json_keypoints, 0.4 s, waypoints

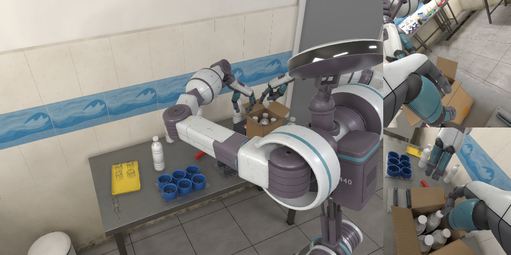R 497 -450 1139, 1 1 -100, 83 55 1, 0, tips 45 96 117, 40 136 149, 8 50 81. L 572 -266 1139, -1 -1 -100, 69 73 -1, 30, tips 21 -33 153, 29 -83 155, 5 -84 155. Base. Camera -283 819 1942, 64 -54 -55, -67 -74 -5
{"right": {"points": [495.9, -451.4, 1259.3, 488.3, -455.6, 1139.2, 505.0, -444.5, 1139.4], "thumb": [44.5, 96.3, 117.4], "index": [40.1, 136.3, 149.3], "middle": [7.9, 50.2, 81.1]}, "left": {"points": [572.5, -265.1, 1259.1, 589.2, -248.0, 1138.8, 554.5, -284.7, 1139.3], "thumb": [21.0, -32.5, 153.2], "index": [29.5, -83.2, 154.7], "middle": [5.5, -83.5, 154.7]}, "base": [0.0, 0.0, 0.000]}

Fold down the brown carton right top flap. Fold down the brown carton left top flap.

{"right": {"points": [446.3, -583.8, 1253.0, 447.6, -560.9, 1134.8, 464.1, -550.2, 1138.8], "thumb": [44.5, 95.6, 117.6], "index": [40.1, 136.0, 149.2], "middle": [8.1, 50.2, 80.6]}, "left": {"points": [600.9, -289.0, 1250.0, 608.7, -270.6, 1127.3, 586.3, -331.5, 1134.1], "thumb": [21.1, -25.2, 153.2], "index": [29.5, -90.9, 154.7], "middle": [5.5, -90.8, 154.7]}, "base": [0.0, -0.1, 0.000]}
